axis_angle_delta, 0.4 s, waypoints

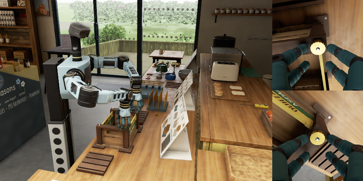R 366 -241 951, -8 -3 -100, 41 -91 0, 31, tips 19 -23 131, 19 24 131, -19 23 131, -19 -23 131. L 440 3 950, -4 -8 -100, 92 -38 0, 32, tips 19 24 131, 19 -24 132, -19 -23 131, -19 23 131. Base. Camera 449 -1539 1676, 0 94 -35, 100 0 0

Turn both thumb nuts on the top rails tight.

right position: 1.6 -1.1 0.0; rotation: 0.00 0.00 1.00 63.0; gripper: 3.1; thumb: 0.0 -0.1 0.0; index: 0.0 -0.1 0.0; middle: 0.0 -0.1 -0.1; ring: 0.0 0.0 0.0
left position: 1.8 0.2 0.1; rotation: 0.00 0.00 1.00 62.6; gripper: 3.2; thumb: 0.0 0.0 0.0; index: 0.0 0.0 0.0; middle: 0.0 0.0 0.0; ring: 0.0 0.0 0.0
base: 0.0 0.0 0.0
